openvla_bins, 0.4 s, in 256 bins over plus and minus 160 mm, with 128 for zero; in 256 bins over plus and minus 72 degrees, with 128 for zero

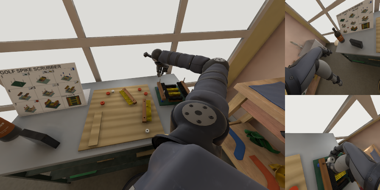R 142 -167 792, 0 71 70, 62 -55 56, 15, tips 15 30 124, 23 59 125, 6 60 125, -10 42 56, -22 42 51. L -463 177 22, 0 71 70, 79 43 -44, 96, tips 15 12 123, 21 -106 124, 4 -106 125, -13 -107 122, -28 -104 102. Base. Head -52 44. Camera 604, 0 -71 -70

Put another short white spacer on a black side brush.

202 122 128 128 152 152 1 128 128 128 128 128 128 128 128 128 128 128 128 128 128 128 128 128 128 128 128 128 255 128 128 128 128 128 128 128 128 128 128 128 128 128 128 128 128 128 128 128 128
